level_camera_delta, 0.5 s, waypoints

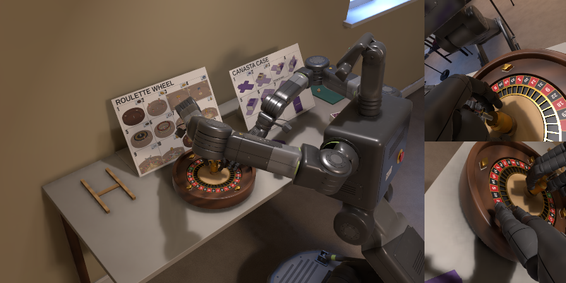R 170 1005 1220, 15 99 9, -85 17 -50, 30, tips 55 104 74, 27 143 97, 4 153 102, -18 145 97, -40 123 85. L 14 962 1142, 0 100 -1, -92 0 39, 38, tips 15 -20 124, 24 -73 126, 7 -73 125, -10 -40 66, -22 -39 60. Base. Camera 1824, 0 60 80, 100 -1 0

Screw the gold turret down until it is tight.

R500500500500501500499t500500500i500500500m500499501r500500501l500500500 L499501499501375501499t500499500i500500500m500500500r500500500l501500499 B500500500
